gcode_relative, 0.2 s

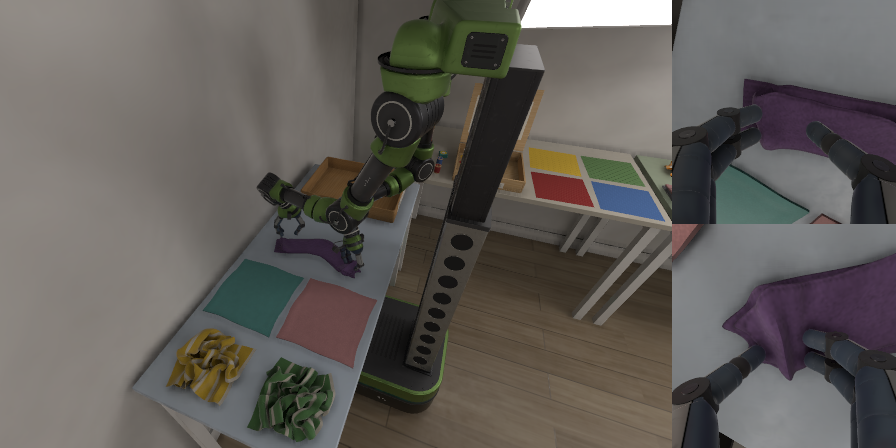R 229 91 819, 1 0 -100, 82 -57 1, 34, tips 0 -25 145, 12 25 146, -12 26 147. L 513 61 868, 11 3 -99, -90 -43 -11, 40, tips 0 29 146, 12 -28 147, -12 -28 147. Base. Camera -19 896 1760, 27 -70 -66, -93 -36 0

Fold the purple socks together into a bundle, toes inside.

T1 G91 G1 X2.1 Y-1.3 Z0.0 A0.0 B0.0 C0.0 S25.7
T1 M100 (thumb) 0.0 2.1 0.0
T1 M100 (index) 0.0 -2.5 -0.1
T1 M100 (middle) 0.0 -3.3 -0.1
T2 G91 G1 X0.0 Y0.0 Z0.0 A0.0 B0.0 C0.0 S39.8
